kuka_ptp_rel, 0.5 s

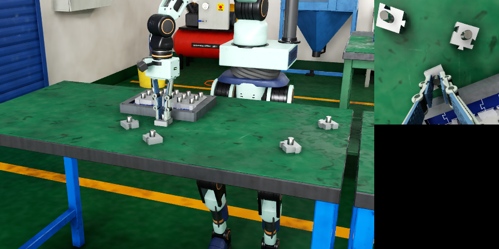R joints 6 45 -15 99 17 38 -23, 522 -152 37, 1 0 -100, -13 -99 0, 17. Torso joints 405. Base. Camera 1763 445 480, -87 -36 -33, -38 92 0

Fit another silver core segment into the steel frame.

PTP_REL {A1 1.13, A2 -6.05, A3 2.20, A4 1.13, A5 -6.42, A6 4.58, A7 -11.26}
GRIP(0.0)
